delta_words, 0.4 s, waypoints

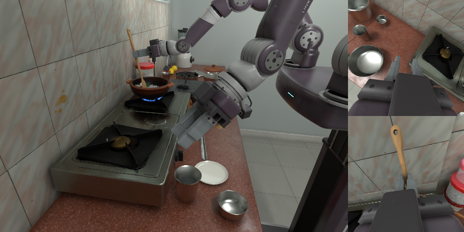R -169 172 980, -96 21 17, 18 1 98, 11. L 21 231 373, -68 71 -18, -26 -1 97, 34. Base. Camera 511, 1 44 90, 100 -2 0

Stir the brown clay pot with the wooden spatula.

R right 46 away 23 tipaway 1 cw 1 close 11 L right 1 up 1 away 1 B500500500
